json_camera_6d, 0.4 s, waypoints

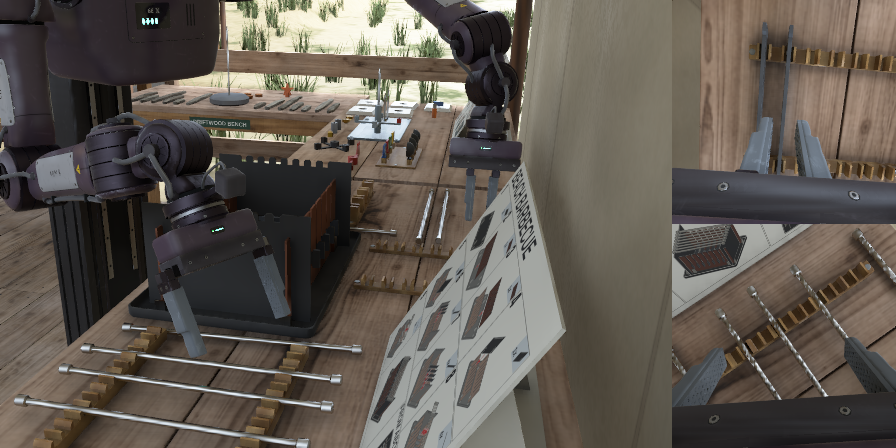R -107 112 721, 35 94 -1, -67 24 -70, 110. L 233 -16 1057, -7 99 11, -98 -9 19, 21. Base. Camera 457, 2 -94 -34
{"right": {"position": [-0.107, 0.112, 0.721], "rotation": [0.650, -0.257, -0.715, -0.673, 0.243, -0.699], "gripper": 0.110}, "left": {"position": [0.233, -0.016, 1.057], "rotation": [-0.197, 0.095, -0.976, -0.978, -0.092, 0.188], "gripper": 0.021}, "base": [0.000, 0.000, 0.000]}

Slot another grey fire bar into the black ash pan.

{"right": {"position": [-0.107, 0.112, 0.721], "rotation": [0.650, -0.257, -0.715, -0.673, 0.244, -0.699], "gripper": 0.110}, "left": {"position": [0.230, 0.049, 1.080], "rotation": [-0.197, 0.095, -0.976, -0.978, -0.092, 0.188], "gripper": 0.021}, "base": [0.000, 0.000, 0.000]}
